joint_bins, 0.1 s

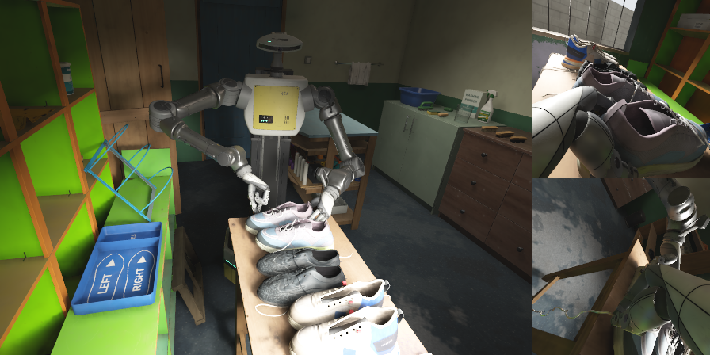R joints 67 55 -83 105 -116 31 151, 576 -88 234, 51 -7 -86, -3 100 -9, 0, tips 17 44 135, 19 54 135, 7 47 73, -11 43 65. L joints 19 28 -30 108 35 -47 63, 647 79 237, 6 -78 -63, -100 -6 -2, 66, tips 11 -5 134, 27 -87 136, 8 -88 135, -11 -91 131. Torso joints 685. Base. Camera 1611 -123 869, -90 6 -43, 4 100 5

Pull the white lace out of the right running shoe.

130 130 128 129 134 133 128 0 128 128 128 128 128 128 128 128 127 128 128 127 128 128 128 128 128 128 128 126 128 128 128 128 128 128 128 128 128 128 128 128 128 128 128 128
